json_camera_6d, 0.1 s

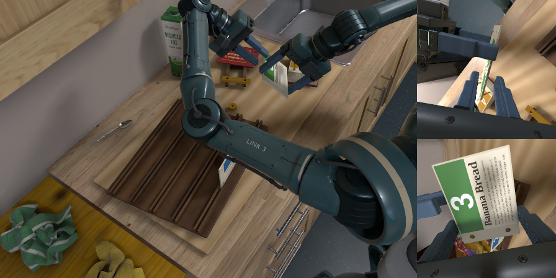R 174 -151 1007, -64 45 62, 76 47 45, 89. L 127 -209 1010, 76 46 45, -64 44 63, 24. Base. Camera 878, -8 -64 -76
{"right": {"position": [0.174, -0.151, 1.007], "rotation": [0.087, -0.762, 0.641, 0.760, 0.467, 0.452], "gripper": 0.089}, "left": {"position": [0.127, -0.209, 1.010], "rotation": [-0.092, 0.767, -0.635, -0.642, 0.442, 0.627], "gripper": 0.024}, "base": [0.000, 0.000, 0.000]}

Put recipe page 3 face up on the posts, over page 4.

{"right": {"position": [0.184, -0.162, 1.023], "rotation": [0.106, -0.757, 0.644, 0.804, 0.446, 0.393], "gripper": 0.083}, "left": {"position": [0.101, -0.219, 0.994], "rotation": [-0.099, 0.777, -0.621, -0.664, 0.414, 0.623], "gripper": 0.024}, "base": [0.000, 0.000, 0.000]}
